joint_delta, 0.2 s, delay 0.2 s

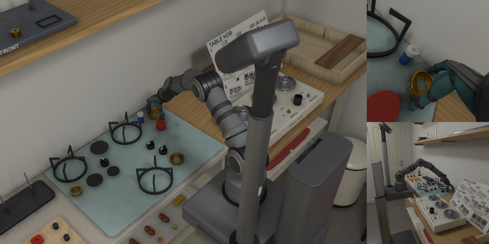R joints 14 52 -5 78 42 19 -51, 632 -125 23, 0 1 -100, 100 0 0, 81, tips 13 -9 104, 18 88 105, 3 88 105. Torso joints 584. Base. Camera -406 739 1159, 53 -53 -66, -72 -69 -3

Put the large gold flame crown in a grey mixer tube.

R501501501500500499499491t500509501i500494501m500495500 B500500500
